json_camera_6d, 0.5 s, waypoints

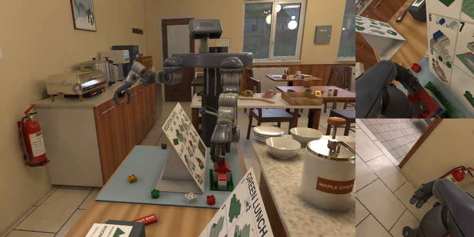R -348 -100 1513, 3 96 28, -99 7 -12, 42, tips 14 18 124, 23 75 125, 6 75 125, -10 40 66, -21 39 60. L 157 157 957, 2 96 29, 37 -27 89, 18, tips 15 -30 125, 23 -62 126, 6 -63 126, -10 -40 66, -21 -39 60. Base. Camera 548, -3 -96 -29
{"right": {"position": [-0.348, -0.100, 1.513], "rotation": [0.130, 0.279, -0.952, -0.991, 0.067, -0.116], "gripper": 0.042, "thumb": [0.014, 0.018, 0.124], "index": [0.023, 0.075, 0.125], "middle": [0.006, 0.075, 0.125], "ring": [-0.010, 0.040, 0.066], "little": [-0.021, 0.039, 0.060]}, "left": {"position": [0.157, 0.157, 0.957], "rotation": [-0.928, -0.084, 0.363, 0.371, -0.274, 0.887], "gripper": 0.018, "thumb": [0.015, -0.030, 0.125], "index": [0.023, -0.062, 0.126], "middle": [0.006, -0.063, 0.126], "ring": [-0.010, -0.040, 0.066], "little": [-0.021, -0.039, 0.060]}, "base": [0.000, 0.000, 0.000]}

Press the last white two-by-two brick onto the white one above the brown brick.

{"right": {"position": [-0.348, -0.099, 1.513], "rotation": [0.131, 0.279, -0.951, -0.991, 0.068, -0.116], "gripper": 0.043, "thumb": [0.014, 0.019, 0.124], "index": [0.023, 0.076, 0.125], "middle": [0.006, 0.075, 0.125], "ring": [-0.010, 0.040, 0.066], "little": [-0.021, 0.039, 0.060]}, "left": {"position": [0.150, 0.154, 0.933], "rotation": [-0.899, -0.120, 0.421, 0.437, -0.271, 0.858], "gripper": 0.040, "thumb": [0.015, -0.020, 0.124], "index": [0.023, -0.074, 0.126], "middle": [0.006, -0.074, 0.126], "ring": [-0.010, -0.040, 0.066], "little": [-0.021, -0.039, 0.060]}, "base": [0.000, 0.000, 0.000]}
